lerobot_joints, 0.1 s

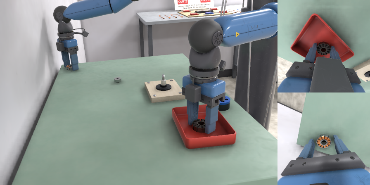R joints 56 34 46 0 -81 -47, 383 -666 15, 0 0 -100, 16 99 0, 64. L joints -20 21 69 0 -90 7, 532 50 19, 0 0 -100, -23 -97 0, 46. Torso joints 801. Base. Camera 1083 309 376, -70 -59 -40, -62 78 -6
{"right_j1.pos": 56.1, "right_j2.pos": 34.5, "right_j3.pos": 46.1, "right_j4.pos": 0.2, "right_j5.pos": -80.6, "right_j6.pos": -46.9, "right_grip.pos": 68, "left_j1.pos": -20.1, "left_j2.pos": 20.9, "left_j3.pos": 69.1, "left_j4.pos": 0.1, "left_j5.pos": -90.0, "left_j6.pos": 6.6, "left_grip.pos": 49, "t1.pos": 800.9, "forward.pos": 0.0, "left.pos": 0.0, "turn_left.pos": 0.0}

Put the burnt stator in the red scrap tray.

{"right_j1.pos": 56.1, "right_j2.pos": 34.5, "right_j3.pos": 46.1, "right_j4.pos": 0.2, "right_j5.pos": -80.7, "right_j6.pos": -46.9, "right_grip.pos": 26, "left_j1.pos": -20.1, "left_j2.pos": 20.9, "left_j3.pos": 69.0, "left_j4.pos": 0.1, "left_j5.pos": -90.0, "left_j6.pos": 6.6, "left_grip.pos": 68, "t1.pos": 800.9, "forward.pos": 0.1, "left.pos": -0.1, "turn_left.pos": 0.0}
